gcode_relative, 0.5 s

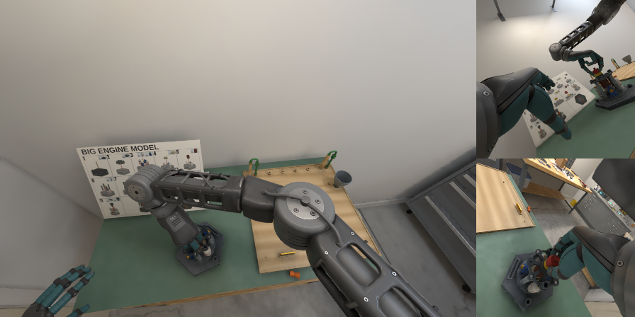R 405 109 152, 0 0 -100, -82 -58 0, 23, tips 15 28 124, 24 66 126, 6 66 125, -10 40 64. L 299 376 150, 64 -42 -64, -55 34 -76, 96, tips 15 12 123, 21 -106 124, 4 -106 125, -13 -107 122. Base. Camera 235 -9 720, 62 -8 -78, -12 -99 0

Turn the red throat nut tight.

T1 G91 G1 X0.9 Y-0.9 Z-0.2 A0.1 B0.2 C-50.2 S7.4
T1 M100 (thumb) 0.1 2.4 -1.1
T1 M100 (index) 0.2 -1.3 -0.3
T1 M100 (middle) 0.3 -1.0 -0.7
T1 M100 (ring) 0.0 0.8 -4.8
